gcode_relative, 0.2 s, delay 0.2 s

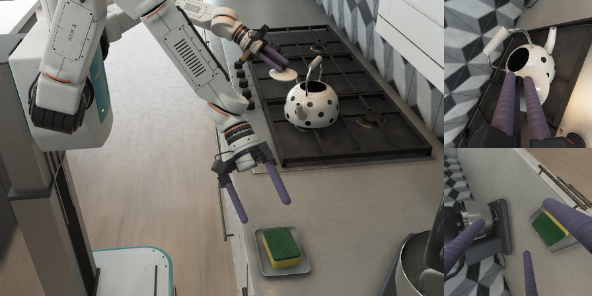R 542 -482 161, 32 -69 -65, -92 -7 -38, 116. L 691 154 196, 73 -50 -47, -68 -58 -44, 20. Camera 392 -1215 814, 5 83 -56, 100 -9 -3

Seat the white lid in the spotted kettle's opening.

T2 G91 G1 X-0.1 Y-0.6 Z0.0 A0.0 B0.0 C0.0 S11.4
